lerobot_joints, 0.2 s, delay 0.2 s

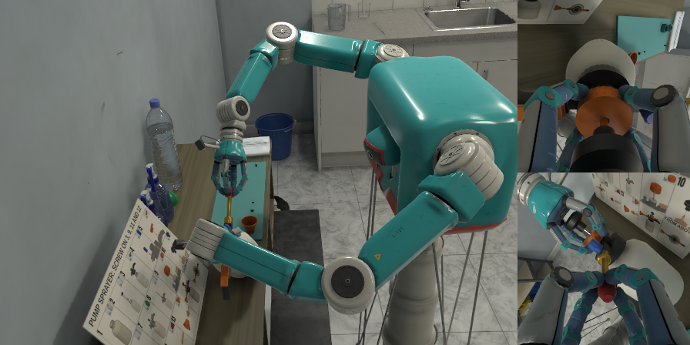R joints 99 41 -99 89 133 -28 147, 515 21 284, 13 70 -70, -20 -67 -71, 16, tips 0 -9 119, 11 0 121, 0 20 123, -15 0 123. L joints 52 36 -36 72 -82 81 -21, 531 136 198, -8 -70 -71, 64 -58 50, 44, tips 0 29 122, 29 0 122, 0 -29 122, -29 0 122. Torso joints 571. Base. Camera 431 1061 981, 0 -85 -53, -100 5 -8
{"right_j1.pos": 98.7, "right_j2.pos": 40.8, "right_j3.pos": -99.0, "right_j4.pos": 88.7, "right_j5.pos": 133.4, "right_j6.pos": -27.6, "right_j7.pos": 147.1, "right_grip.pos": 12, "right_thumb_x.pos": 0.0, "right_thumb_y.pos": -9.1, "right_thumb_z.pos": 119.3, "right_index_x.pos": 11.0, "right_index_y.pos": 0.0, "right_index_z.pos": 121.4, "right_middle_x.pos": 0.0, "right_middle_y.pos": 19.8, "right_middle_z.pos": 123.1, "right_ring_x.pos": -15.2, "right_ring_y.pos": 0.0, "right_ring_z.pos": 122.8, "left_j1.pos": 52.4, "left_j2.pos": 36.0, "left_j3.pos": -35.5, "left_j4.pos": 71.8, "left_j5.pos": -82.5, "left_j6.pos": 81.3, "left_j7.pos": -20.9, "left_grip.pos": 35, "left_thumb_x.pos": 0.0, "left_thumb_y.pos": 28.5, "left_thumb_z.pos": 121.9, "left_index_x.pos": 28.8, "left_index_y.pos": 0.0, "left_index_z.pos": 122.2, "left_middle_x.pos": 0.0, "left_middle_y.pos": -29.0, "left_middle_z.pos": 121.8, "left_ring_x.pos": -28.7, "left_ring_y.pos": 0.0, "left_ring_z.pos": 121.9, "t1.pos": 570.9, "forward.pos": 0.0, "left.pos": 0.0, "turn_left.pos": 0.0}

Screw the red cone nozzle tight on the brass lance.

{"right_j1.pos": 98.9, "right_j2.pos": 42.0, "right_j3.pos": -99.2, "right_j4.pos": 89.9, "right_j5.pos": 133.3, "right_j6.pos": -27.4, "right_j7.pos": 147.5, "right_grip.pos": 31, "right_thumb_x.pos": 0.0, "right_thumb_y.pos": -25.8, "right_thumb_z.pos": 123.3, "right_index_x.pos": 26.3, "right_index_y.pos": 0.0, "right_index_z.pos": 123.1, "right_middle_x.pos": 0.0, "right_middle_y.pos": 26.8, "right_middle_z.pos": 123.1, "right_ring_x.pos": -26.6, "right_ring_y.pos": 0.0, "right_ring_z.pos": 123.0, "left_j1.pos": 51.7, "left_j2.pos": 36.4, "left_j3.pos": -35.0, "left_j4.pos": 72.4, "left_j5.pos": -82.4, "left_j6.pos": 80.6, "left_j7.pos": -20.9, "left_grip.pos": 23, "left_thumb_x.pos": 0.0, "left_thumb_y.pos": -1.6, "left_thumb_z.pos": 104.4, "left_index_x.pos": -13.2, "left_index_y.pos": -1.5, "left_index_z.pos": 93.7, "left_middle_x.pos": 5.0, "left_middle_y.pos": 12.0, "left_middle_z.pos": 96.8, "left_ring_x.pos": 10.5, "left_ring_y.pos": -2.0, "left_ring_z.pos": 96.7, "t1.pos": 571.0, "forward.pos": 0.0, "left.pos": 0.0, "turn_left.pos": 0.0}
